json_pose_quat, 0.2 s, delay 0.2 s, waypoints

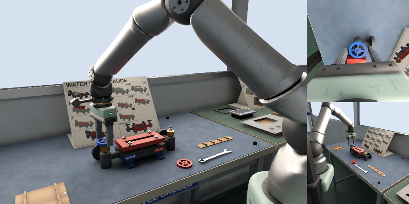R 577 -212 955, 0 0 -100, 72 -69 0, 66. Camera 321 472 1262, 12 -96 -24, -99 -12 0
{"arm": {"position": [0.577, -0.212, 0.955], "rotation": [0.000, 0.920, 0.391, 0.001], "gripper": 0.066}}

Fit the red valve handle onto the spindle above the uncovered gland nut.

{"arm": {"position": [0.537, -0.218, 0.984]}}
